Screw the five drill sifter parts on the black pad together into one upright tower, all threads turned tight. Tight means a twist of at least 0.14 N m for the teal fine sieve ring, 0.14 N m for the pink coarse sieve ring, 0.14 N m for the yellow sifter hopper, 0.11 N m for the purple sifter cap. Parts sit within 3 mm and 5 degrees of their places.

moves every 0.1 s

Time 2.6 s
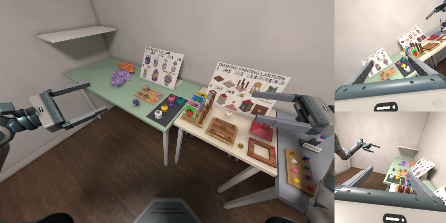C545 R577565324410512542542499591128e634627250 L429568341571508570563538432128e354616235

R500499499 L500499499
R500497499 L500497499
R500493499e500494500 L500493499e500494500
R500486499e499487500 L500486499e500487500
R500479498e499479500 L500479499e501479500
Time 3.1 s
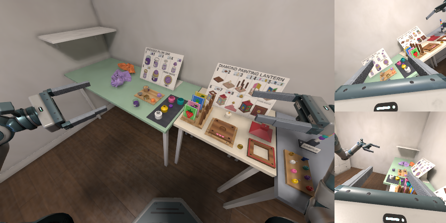C545 R577564324410512542542499591128e634628250 L429567341571508570563538432128e354617235

R500473498e501474501 L500472498e499474501
R500468499e503470502 L500468499e497470503
R500468499e503470503 L500468499e497470503
R500470499e502472502 L500470499e498472502
R500474499e500475500 L500474499e500475500
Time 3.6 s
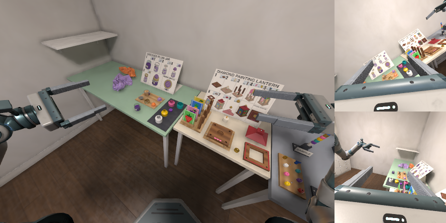C545 R577563324410512541542500591128e635627251 L429566341571508570563538432128e353616235

R500474499e499475500 L500474499e501475500
R500473499e500474500 L500473499e500474500
R500472499e500473501 L500472499e500473501
R500473499e500474500 L500473498e500474500
R500474499e499475500 L500474498e501475500
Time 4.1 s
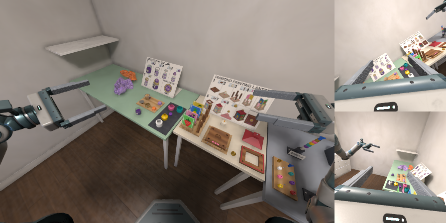C545 R577563324410512542542499591128e635627251 L429566341571508570563538432128e353616235

R500475498e499475500 L500474499e501475500
R500474498e499475500 L500474499e500474500
R500474498e500474500 L500474499e500474500
R500475499e499475500 L500475499e501475499
R500479499e496478498 L500479499e503478497
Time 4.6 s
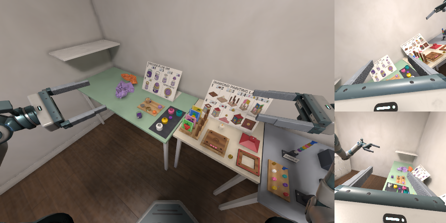C545 R577563324410513541542499591128e634627251 L429566341571508570563538432128e353616235

R500486499e496485498 L500485499e503485498
Le502493499
hold
hold
hold
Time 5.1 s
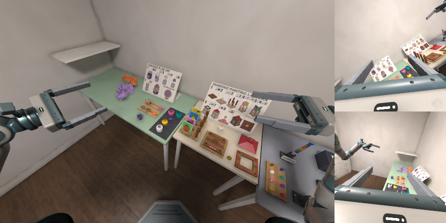C545 R577565324410512542542500591128e633627250 L429568341571508570563538432128e354616235

L500499498 B501503498
B504509494
B508517488
B511525483
B514532478
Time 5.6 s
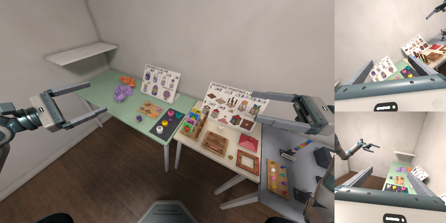C545 R576565325410512541542500591128e634627251 L428568342571508570563538432128e355616233

B518539473
B521545469
B523549465
B526553462
B528558459
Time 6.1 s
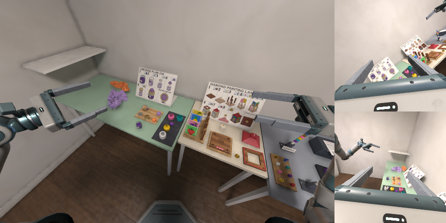C545 R577565325410512542542499591128e636627251 L429568342571508570563538432128e356616231

B529561457
B530562456
B531563455
B530563455
B530562456
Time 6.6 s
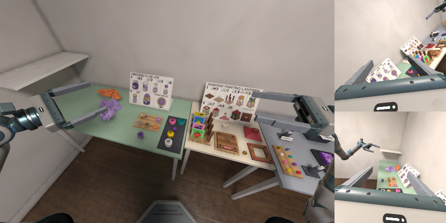C545 R577565324410513542542499591128e637627251 L429568341571508570563538432128e357616231

B529560457
B528558459
B526554462
B523550465
B520544468
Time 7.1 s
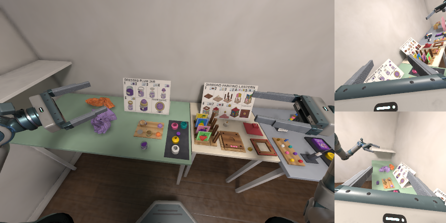C545 R577565324410513542542499591128e636627250 L429568341571508570563537432128e357616231

B518538473
B515532478
B511525483
B507517488
B504509493
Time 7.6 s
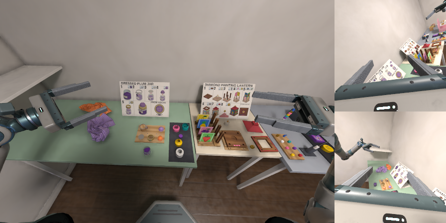C545 R577565324410513542542499591128e635627249 L429568341571508570563537432128e355616233

hold
hold
hold
hold
hold
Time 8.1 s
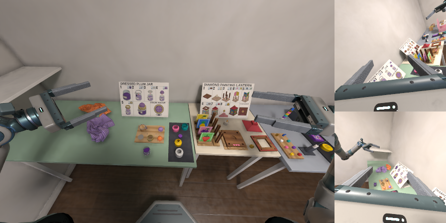C545 R577565324410512542542499591128e633627250 L429568341571508570563538432128e354616234

hold
hold
hold
R496510504500498496497 L508508496501502497500
R489523512500495491491 L517518494502505494493
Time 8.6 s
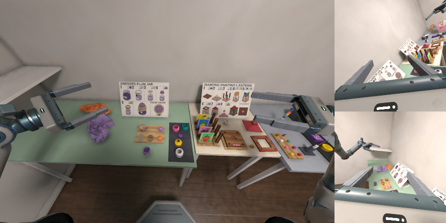C545 R576567325410515540541498591119e633627250 L430569341572507569563537431124e355617234

R481542523501492484500 L530534491503508490500
R475556531501489478493 L539544489504510486495
R472565535501487474500 L546552487504510484500
R471568536501486472494e499485541 L547554486503508483495
R472569537501487472500e493487545 L547555486501505483500
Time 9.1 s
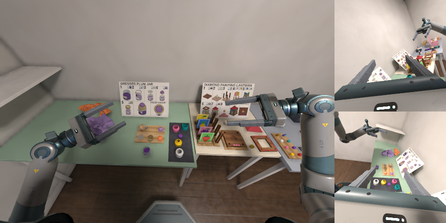C545 R565592339414544524520487597106e634623262 L447590336579486559561527425111e379640226

R472569537501487472494e487490548 L547555486499502484494
R473569537502487472500e482491550 L549551486496499486500
R473568538502487471493e476492551 L552547487494496488494
R474567538502487471500e471492552 L554544487490494491500
R474566539502487471494e466492552 L556545487487493494495
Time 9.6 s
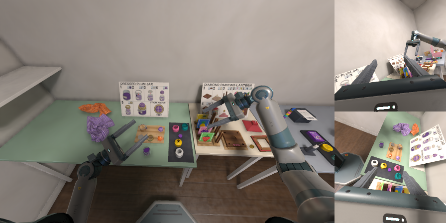C545 R553622356435576509493482598087e626619283 L470611331573476564568509427094e413653208

R474566539502487472500e462493550 L553550487485493498500
R474566540502487472493e457493549 L550558488485494502496
R475565540502486471500e453492548 L545566489485496506500
R475562540502486472495e451488547 L542570489485498509496
R476557538502487473500e455481545 L539573489485499512500
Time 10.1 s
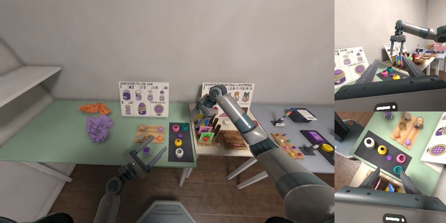C545 R542651373470595500466490593075e607615304 L491638327568495573573497432086e433651194

R479551535502489475497e456480540 L538572489485501513497
R483544530503490479500 L534567490486502514500
R486538525503492483500 L530559491488503513500
R489529518502494487500 L525551491490504513500
R491521513502496491500 L522545492491504512497
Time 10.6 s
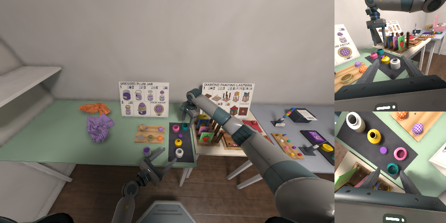C545 R536669385497600499452499588072e590609317 L505665323569521570572499430080e445650191

R495511507 L517535493493503510500
R497504503501499498500 L513526495495502507500
L508515496497502504500
hold
L500501499
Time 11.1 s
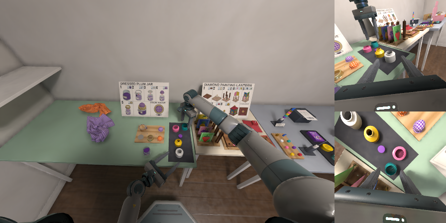C545 R535671386500600500451500587072e586609319 L509674321568531566569500428080e450650193

hold
R500499499
hold
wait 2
R499498498 L499498498
hold
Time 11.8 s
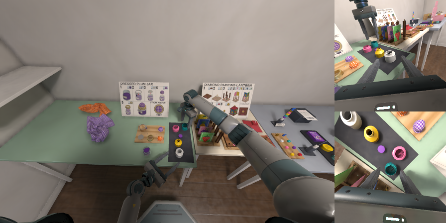C545 R535671386500600500451500587072e586609319 L509674321568531566569500428080e450650193

hold
R500499499 L500499499
hold
hold
R500505501 L506504506500500500495
R500512502 L512509513500500500488
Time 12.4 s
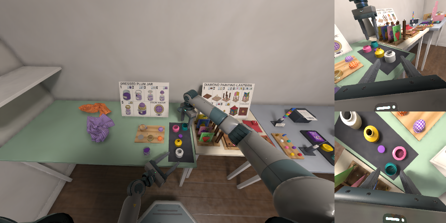C545 R535672386500600500451500587072e587609319 L510675322568531566569500428068e450650193

R500522502 L519513520e510508524
R501527501 L522514524e506509528
R500524500 L522513523500499500500e504509528
R500516499 L520510519e501508525
R499508499 L514507513
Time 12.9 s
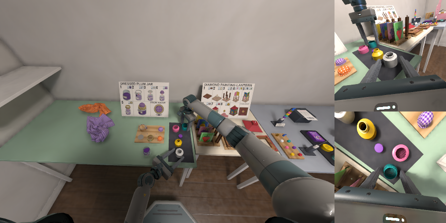C545 R535681387500600500451500587072e584612317 L519681332568531567570500428068e453654203

L510504509500500500497
L505501505500500500497
R500499499
hold
R500499499500500500477 L499499499500500500476
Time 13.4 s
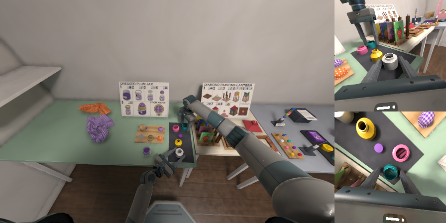C545 R535682387500600500451500587072e584612317 L521681334568531566570500428052e454654207

hold
hold
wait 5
R498498499
hold
hold
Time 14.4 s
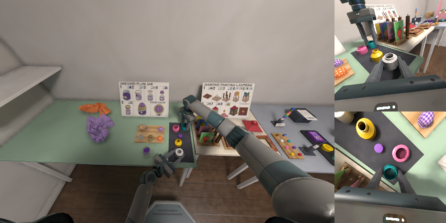C545 R535682387500600500451500587052e584612317 L521681334568531566570500428050e454654207

hold
hold
Le487503506
Le475505510
Le466506513
Le465505515
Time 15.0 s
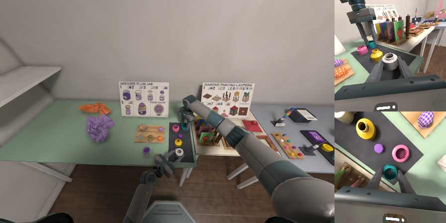C545 R535682387500600500451500587052e584612317 L521681334568531567570500429050e447656209

Le472504513
R500499499
hold
hold
hold
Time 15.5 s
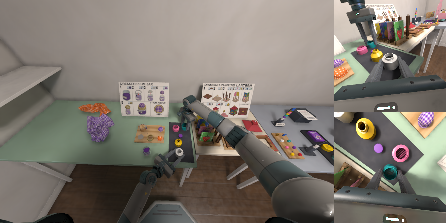C545 R535682387500600500451500587052e584612317 L521681334568531566570500428050e440657211

hold
R499493498501499499500
R498487495501496499500
R495480482500484500500
R492478467499470500500e519500493
R487478452499455500500e524501490
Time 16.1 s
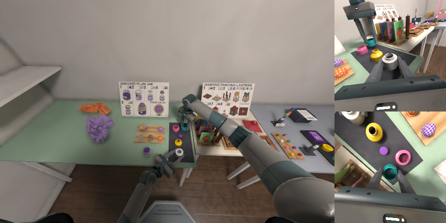C545 R534676382500600501437500578052e588611316 L521681333568531566570500428050e440657211

R483481441499446500500e525500490
R482482436499441500500e525497492
R482483434499439500500e522495494
R482485435499438499500e517493497
R482488437499438499500e512493499
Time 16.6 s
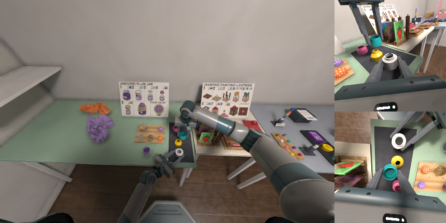C545 R526669356500600502400500503052e599611313 L521681334568531566570500428050e440657211

R483492440498439499500
R484497444498442500500
R487501454498451500500
R490504465499463500500
R494505479499478500500
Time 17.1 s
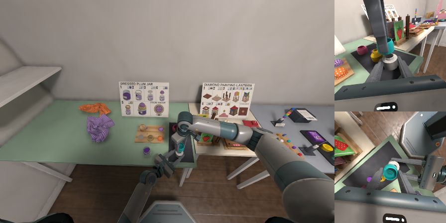C545 R520668334500600501428501431052e602608313 L521681334568531566570500428050e440657212

R496506490
R498504496
R499503499500499500500
hold
hold
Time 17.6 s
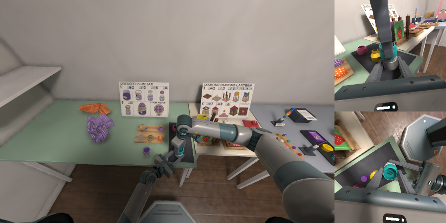C545 R519670332500600500434500425052e601608313 L521681334568531566570500428050e440657212

hold
R500501499
R501503499
R501505499
R500506499500503500500
R499504499500516500500e498511493
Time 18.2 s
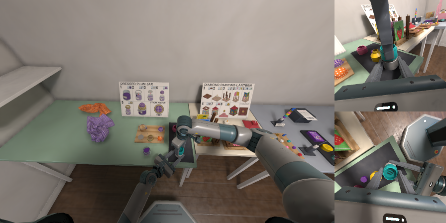C545 R520672332500600500434500425052e602609312 L521681334568531566570500428050e440657212

R499502499501533500500e496517490
R500501500501550500500
R500501500500562500500
R500501500500568501500e491528480
R500501499500570500500
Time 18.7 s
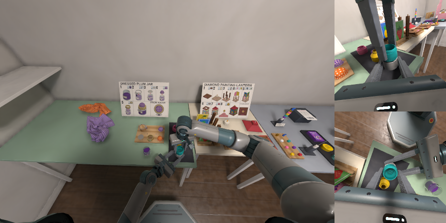C545 R520672332500600500401500487052e599617307 L521681334568531566570500428050e440657212

R500501499500570500500
R500501499500570500500e484530477
R500501499500570501500
R500501499500570500500e479531474
R500501499500570500500
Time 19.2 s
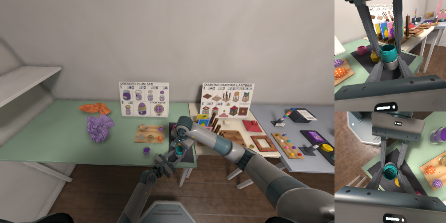C545 R520672332500600500439500579052e592630298 L521682334568531566570500428050e440657212

R500501499500571500500e483521482
R500501499501571500500e492511490
R500501499501570500500e498504496
R500501499500570500500e500501499
R500501499500570500500e501500499
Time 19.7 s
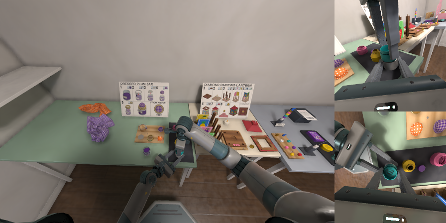C545 R520673332500600500538500593052e588635293 L521682334568531566570500428050e440657212

R500501499500570500500e501500499
R500501499501570500500e501500499
R500501499500571500500e501501500
R500501499500571500500e501501500
R500500499500570500500e500500500
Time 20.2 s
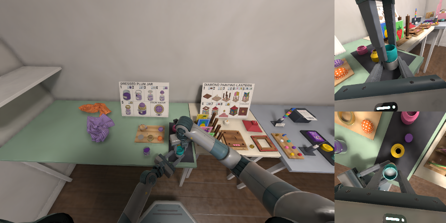C545 R520673332500600500599500513052e588636293 L521681334568531566570500428050e440657212

R500500499500570500500e500500499
R500500499500570500500e501500499
R500500499500570500500e501500500
R500500499500570500500e501500500
R500500499500567500500e501499501
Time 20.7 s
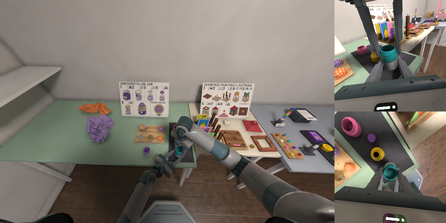C545 R519673332500600500560500420052e588636293 L521681334568531566570500428050e440657212

R500500499500554500500e504495504
R500500499500538500500e508492507
R500500499500521500500
R500500499500510500500
hold
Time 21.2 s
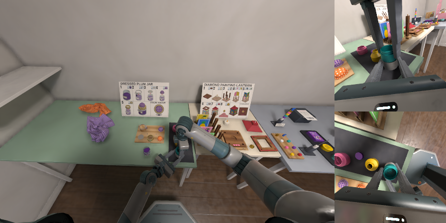C545 R519673332500600500509500400052e590634294 L521681334568531566570500428050e440657212

hold
hold
R500500499500500500510
hold
hold
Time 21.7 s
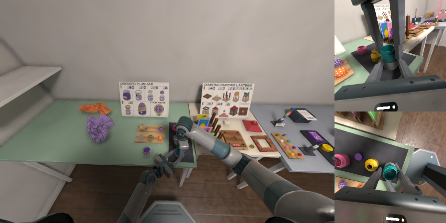C545 R520673332500600500508500400062e590634294 L521681334568531566570500428050e440657212

hold
R499499500501497500500e504494506
R499498500501484500500e517477520
R499498500501468500500e528456536
R500498499500452500500e529448540
R501499498499442500500
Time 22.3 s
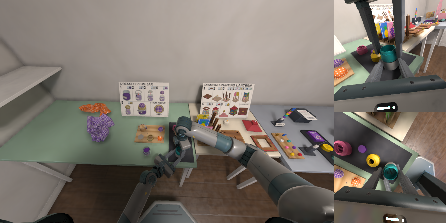C545 R519673332500600501539501408062e597623304 L521681334568531566570500428050e440657212

R501499498499436500500
R500498499499434500500
R499498499500434500500
R499499500500434500500
R500499499500434500500
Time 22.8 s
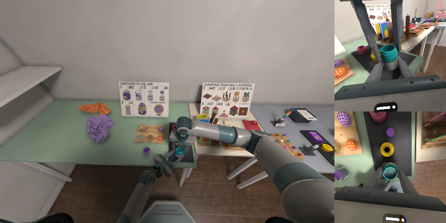C545 R519673332500600501598500481062e601610312 L521681334568531566570500428050e440657212

R500499499500434500500e504472516
R500499499500434500500
R500499499500433500500
R500499499499434500500
R499499499499434500500
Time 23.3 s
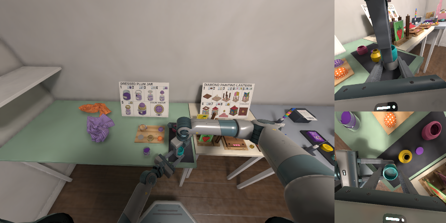C545 R520673332500600501569499573062e603599318 L521682334568531566570500428050e440657212

R499499499500434500500
R499499499500434500500
R500498499500434500500
R500498499500434500500
R499499499500433500500e496476512
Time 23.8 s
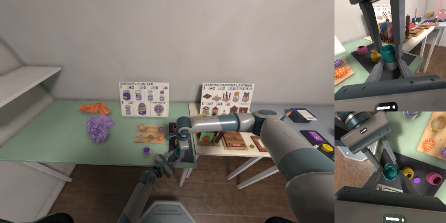C545 R520673332500600500477500597062e602590323 L521682334568531566570500428050e440657212

R499499499500433500500
R499499499500434499500
R500499499500436499500
R500499499500448500500e496488505
R500499499500463500487
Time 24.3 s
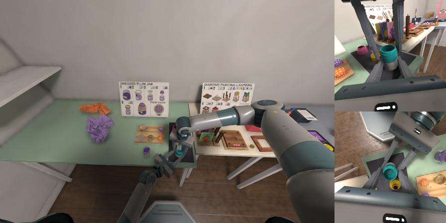C545 R519673332500600501407500536062e600580327 L521681334568531566570500428050e440657211

R500499499500480500500
hold
hold
R499499500500502500500
R499499499500516500500
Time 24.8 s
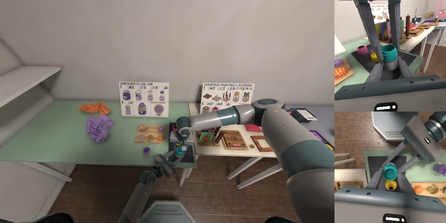C545 R520673332500600500402500520052e600579328 L521681334568531567570500429050e440657211

R499499499500533500500
R500499499500550500500
R500500499500561500500
R500500499500567500500
R500500500500569500500
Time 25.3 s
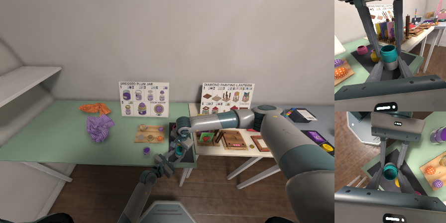C545 R519673332500600500439500579052e601587325 L521681334568531566570500428050e440657211

R500499499500569500500
R500499499500569500500
R500499499500569500500
R500500499500569500500
R500500499500569500500
